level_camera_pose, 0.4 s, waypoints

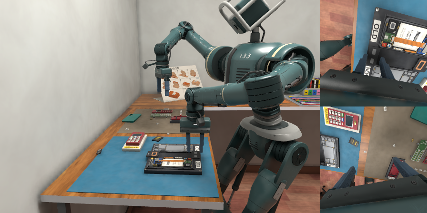R 7 219 1226, -1 100 -1, -31 0 95, 110. L 121 384 878, 0 100 0, -99 0 14, 36. Base. Camera 429, -1 23 97, 100 4 0
R502555556499600499469500595110 L530596469500600500401500514036 B500500500

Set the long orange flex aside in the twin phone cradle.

L521593466501600503415500553018
